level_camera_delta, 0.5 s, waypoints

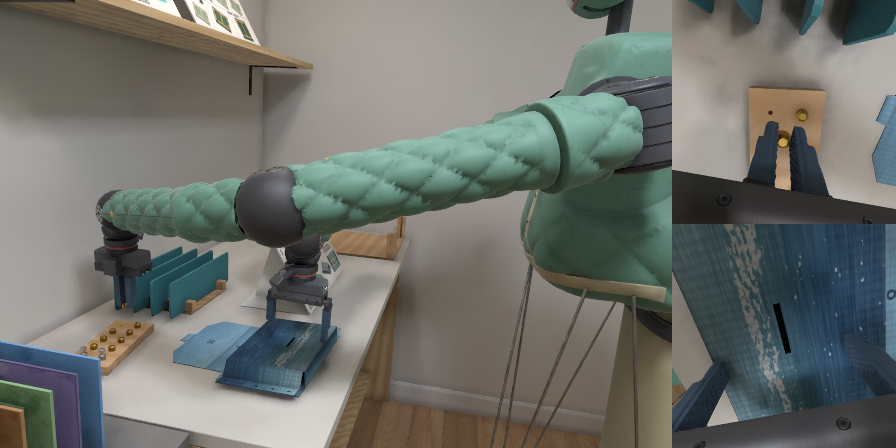R -58 466 1023, -2 100 0, -96 -2 27, 110. L -442 436 1069, 1 100 8, 97 1 -26, 13. Base. Camera 517, 1 22 98, 100 -5 0

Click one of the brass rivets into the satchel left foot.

R500504499501500502500 L614501426501490499488 B500500499
